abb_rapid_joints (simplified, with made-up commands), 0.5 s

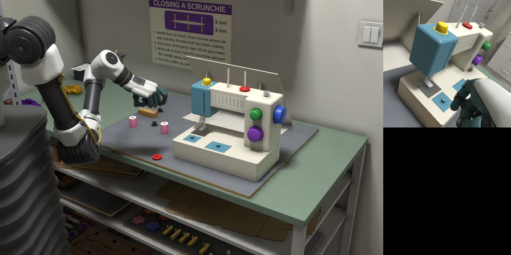R joints 6 11 114 -36 -105 86, 389 -401 997, 26 -13 -95, -10 -99 11, 30, tips 16 16 107, 16 78 108, 6 43 74, -10 40 66, -21 39 59. Torso joints 431. Base. Camera -1001 -657 1570, 90 8 -42, 8 -100 -2
MoveAbsJ [6.2,10.7,114.3,-35.6,-105.4,85.6], v10, fine, tool0;
g_MoveTo 29.9;
Set_thumb [16.0,15.6,107.3];
Set_index [15.9,77.8,107.9];
Set_middle [6.1,43.2,74.4];
Set_ring [-9.9,40.2,65.9];
Set_little [-21.0,39.1,59.4];
Set_torso [431.1];
Set_base [0.0,0.0,0.0];

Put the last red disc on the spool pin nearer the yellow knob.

MoveAbsJ [3.6,9.2,99.0,-30.2,-106.0,101.6], v300, fine, tool0;
g_MoveTo 30.1;
Set_thumb [16.2,15.3,107.2];
Set_index [15.9,77.9,107.9];
Set_middle [6.0,43.2,74.5];
Set_ring [-10.0,40.2,66.0];
Set_little [-20.7,39.5,59.0];
Set_base [0.0,-0.1,0.0];
